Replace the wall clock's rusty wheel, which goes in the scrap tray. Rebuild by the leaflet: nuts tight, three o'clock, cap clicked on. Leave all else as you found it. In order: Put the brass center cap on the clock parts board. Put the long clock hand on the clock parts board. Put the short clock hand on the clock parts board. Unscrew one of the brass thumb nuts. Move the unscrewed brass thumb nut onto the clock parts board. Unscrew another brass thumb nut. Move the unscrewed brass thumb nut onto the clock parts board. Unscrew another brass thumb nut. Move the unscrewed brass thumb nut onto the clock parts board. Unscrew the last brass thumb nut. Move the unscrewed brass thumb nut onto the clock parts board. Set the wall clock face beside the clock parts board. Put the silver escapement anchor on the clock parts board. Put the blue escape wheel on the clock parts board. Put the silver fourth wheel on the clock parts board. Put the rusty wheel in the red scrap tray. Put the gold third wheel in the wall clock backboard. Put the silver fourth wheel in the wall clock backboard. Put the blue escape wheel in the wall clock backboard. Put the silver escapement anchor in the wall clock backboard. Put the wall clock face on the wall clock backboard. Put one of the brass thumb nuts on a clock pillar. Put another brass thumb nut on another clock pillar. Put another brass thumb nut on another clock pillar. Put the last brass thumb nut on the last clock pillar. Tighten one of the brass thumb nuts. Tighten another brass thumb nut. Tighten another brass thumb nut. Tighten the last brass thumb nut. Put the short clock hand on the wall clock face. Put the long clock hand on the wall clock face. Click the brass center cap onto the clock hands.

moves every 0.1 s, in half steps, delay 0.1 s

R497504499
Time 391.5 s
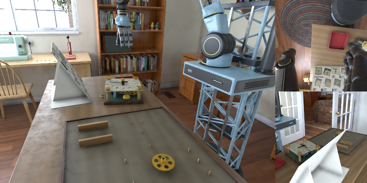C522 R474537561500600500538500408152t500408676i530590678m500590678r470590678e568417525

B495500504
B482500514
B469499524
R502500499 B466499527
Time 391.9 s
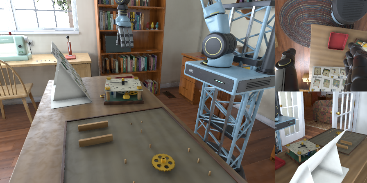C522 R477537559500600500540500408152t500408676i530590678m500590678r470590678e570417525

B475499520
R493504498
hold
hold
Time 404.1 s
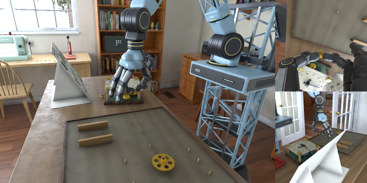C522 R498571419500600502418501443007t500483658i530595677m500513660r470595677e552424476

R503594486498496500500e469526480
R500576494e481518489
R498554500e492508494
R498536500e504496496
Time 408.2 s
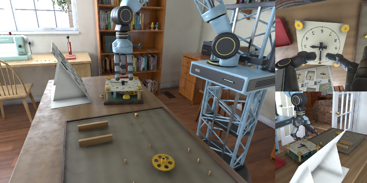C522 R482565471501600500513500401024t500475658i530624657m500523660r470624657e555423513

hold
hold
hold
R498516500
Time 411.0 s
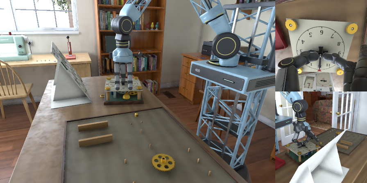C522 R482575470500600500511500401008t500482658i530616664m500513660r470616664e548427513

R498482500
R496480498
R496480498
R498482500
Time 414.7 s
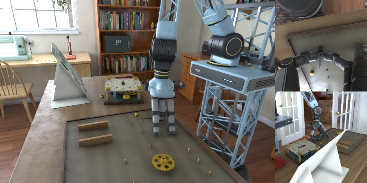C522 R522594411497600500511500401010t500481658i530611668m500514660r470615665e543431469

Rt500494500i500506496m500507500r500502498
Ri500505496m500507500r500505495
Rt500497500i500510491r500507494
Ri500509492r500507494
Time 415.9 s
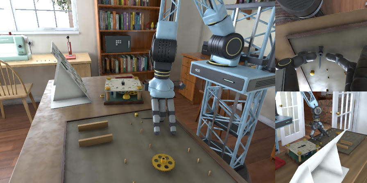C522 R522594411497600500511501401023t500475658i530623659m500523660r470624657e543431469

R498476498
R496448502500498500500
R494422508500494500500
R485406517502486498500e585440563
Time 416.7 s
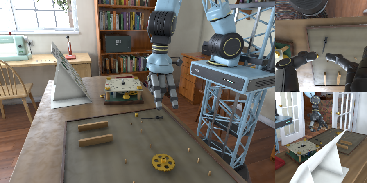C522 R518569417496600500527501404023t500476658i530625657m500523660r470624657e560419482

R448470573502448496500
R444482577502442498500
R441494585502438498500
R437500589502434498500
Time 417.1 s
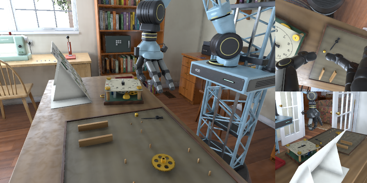C522 R509562431497600500559502420023t500476658i530625657m500523660r470624657e563417493

R435502592502432498500
R435504592500432498500
R435504594500430498500
R435504594502430498500
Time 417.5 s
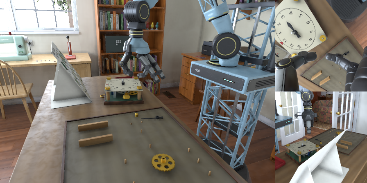C522 R496561449499600500590501456023t500476658i530625657m500523660r470624657e559420507

R435510590502432500500e501518582
R441522581500438500500
R457536560500456500500e494524568
R476542529e496516540
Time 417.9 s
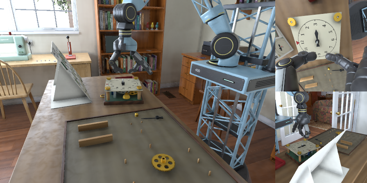C522 R484563467500600500600500502023t500476658i530625657m500523660r470624657e553427524

R494536504
R498520496502500500500
hold
hold
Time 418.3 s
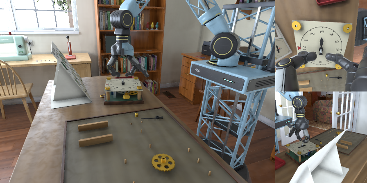C522 R482569471501600500599499511023t500476658i530625657m500523660r470624657e548432529

hold
R500514498
R502528498500500502500
R502536500
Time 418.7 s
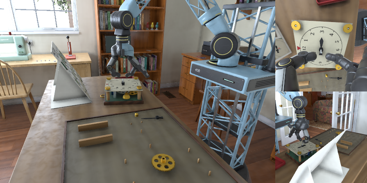C522 R482570471500600500599500511023t500476658i530625657m500523660r470624657e548432528

R500534500
R498530498
R498528498
hold
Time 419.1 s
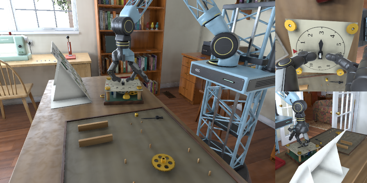C522 R482576471500600500599500511023t500476658i530625657m500523660r470624657e545434528

R498508500
hold
Rt500504500m500496500
Rt500505500m500495500
Rm500495500
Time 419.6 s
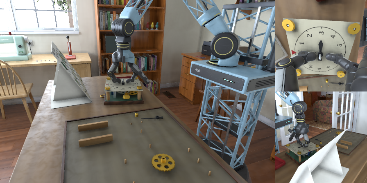C522 R482578471500600500599500511022t500476658i530625657m500522660r470624657e544435528

Rt500504500m500495500
Rt500503500m500495500
Rt500503500m500495500
Rt500499499m500494499
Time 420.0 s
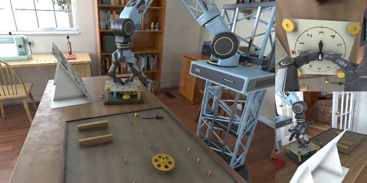C522 R482577471500600500599500511011t500481659i530625657m500516660r470624657e544435528

Rt500498499m500494500
Rt500501498i500499501m500498498r500499501
Rt500503499i500494505r500494505
Ri500493506m500499498r500493506
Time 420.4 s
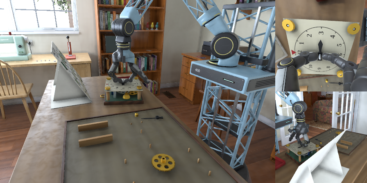C522 R482577471500600500599500511008t500480658i530625657m500512661r470624657e544435528

Rt500504499i500493506m500498499r500492506
Ri500493505m500497499r500493506
Rr500494505
R498498498t500502499r500495503
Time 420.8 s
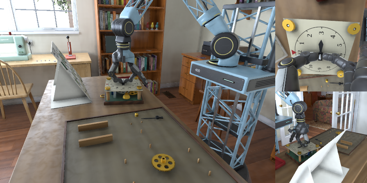C522 R482577471500600500599500511008t500481658i530617664m500513660r470616664e544435528

R498488498i500497502r500501499
R498476498r500502499
R496470500r500499501
R496470500r500498501
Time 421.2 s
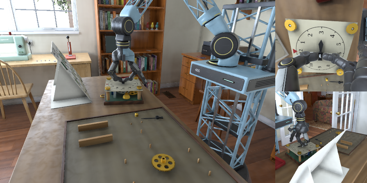C522 R482575471499600500599500511008t500481658i530612667m500513660r470614665e546433528

R498474498i500499501r500500499
R498482498r500500499
Rr500498501
R496500500
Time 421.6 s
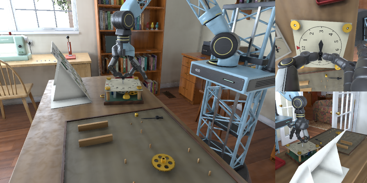C522 R482569471499600500599501511008t500481658i530611668m500513660r470613666e549431528

hold
hold
R500486492
R507472482
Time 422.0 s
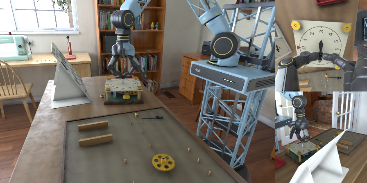C522 R482568471500600500599500511008t500481658i530611668m500513660r470610668e550430528

R525472451
R542488422
R552500403
R556502397
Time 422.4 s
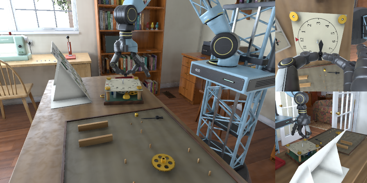C522 R489564460499600501599501511008t500481658i530611668m500513660r470610668e552426520

R558502397
R558502395
R558502395
R556504395500498498500
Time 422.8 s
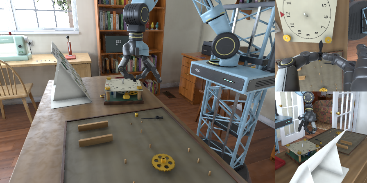C522 R499564442499600501599501511008t500481658i530611668m500513660r470610668e552424511

R556504397e515486449
R556502397500500500500e515486449
R558502397500500500500e515488447
R558506397e513490443
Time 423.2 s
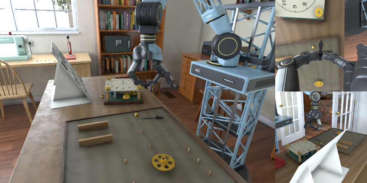C522 R511564422499600502599500511008t500481658i530611668m500513660r470610668e550424499

R556518399500500498500e505498440
R554532403e498504436
R545558416500500500500e486516433
R536582434e476524433
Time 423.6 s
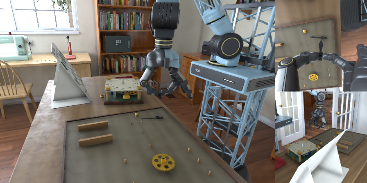C522 R523566402500600502599500511008t500481658i530611668m500513660r470610668e546427485

R522600459
R511600479
R502584494
R498560500
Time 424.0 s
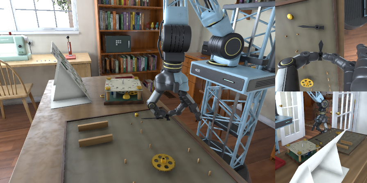C522 R529586392500600503599500511008t500481658i530611668m500513660r470610668e534438469

R498540500
R498526500
R498516498t500501500m500499500
Rt500499500m500501500
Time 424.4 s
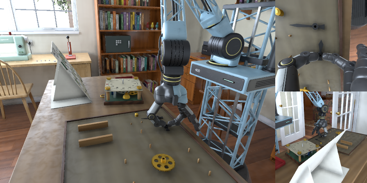C522 R529593392500600502599500511008t500481658i530611668m500513660r470610668e532441466

hold
Rt500498500m500502500
Rt500497500i500505496m500505500r500505496
Rt500494500i500509493m500508500r500510493
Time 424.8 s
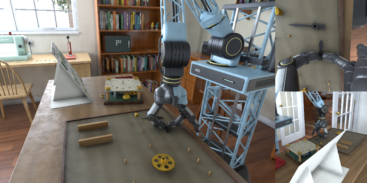C522 R529594392499600502599500511011t500480658i530611668m500514660r470610668e532441466

Ri500511492m500507500r500511492
Rt500497500i500509493m500505500r500508494
Ri500506495r500506495
hold
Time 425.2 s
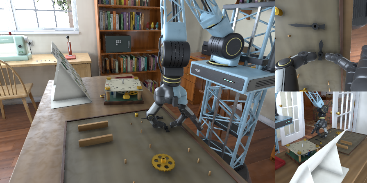C522 R529594392499600502599500511022t500476658i530622659m500521660r470620660e532441466

Ri500504497
hold
Ri500502498
Ri500501499
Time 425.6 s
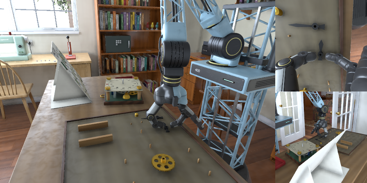C522 R529594392499600502599500511023t500475658i530624658m500522660r470624657e532441466

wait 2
R498488500
R498468500
R496442500
R496424502
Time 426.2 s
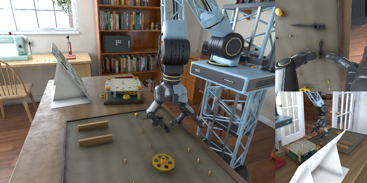C522 R529589392499600502599501511023t500475658i530625657m500522660r470624657e535437469

R493410514
R491408526
R483420545498500498500
R479436561
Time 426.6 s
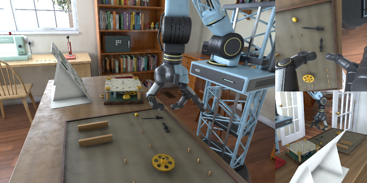C522 R528573395499600502599501511024t500475658i530625657m500522660r470624657e543430477

R476460569498500498500
R478478563
R483496547e543474547
R488500527
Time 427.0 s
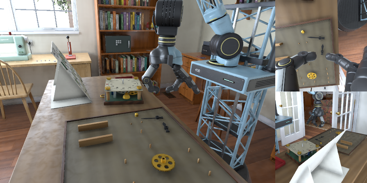C522 R524563407499600500599501512024t500475658i530625657m500522660r470624657e551423490

R493502512
hold
hold
hold
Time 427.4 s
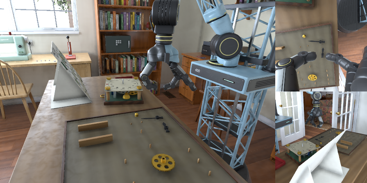C522 R523563411500600500599500512024t500475658i530625657m500522660r470624657e552423493

R498504498
R498504498498500500500t500494506i500496503m500507506r500497503
Rt500476517i500486511m500526517r500487511
Rt500452520i500475517m500551519r500475517
Rt500441512i500471517m500558511r500474516
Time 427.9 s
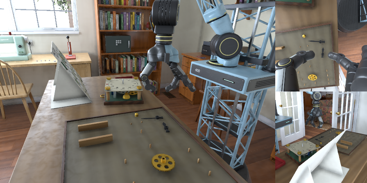C522 R523563411500600500599500511050t500464669i530617663m500538672r470618663e552423494

Rt500455504i500478512m500542502
R498502500t500475498r500488506
Rt500488497m500508498r500493503
hold
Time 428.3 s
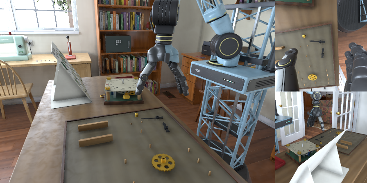C522 R523563412500600500599500511152t500412678i530592678m500589679r470594677e552423494

R498502498500502500500t500497498i500498500m500500499r500496500
R496488504500512500500t500503499i500495500m500495500r500495500
R493474512500528500500t500507500i500492500m500492500r500492500
R488474529500562500500t500510500i500490500m500490500r500491500
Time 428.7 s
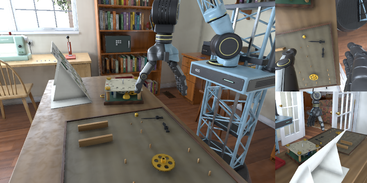C522 R523561412499600500600501506152t500411676i530587678m500587678r470587678e553422494

R484486543500596498500t500510500i500489500m500490500r500490500
R481496553500614498500t500509500i500489500m500490500r500489500
R479500555500618498500t500507500i500489500m500490500r500489500
R481502555502618500500t500506500i500490500m500489500r500489500
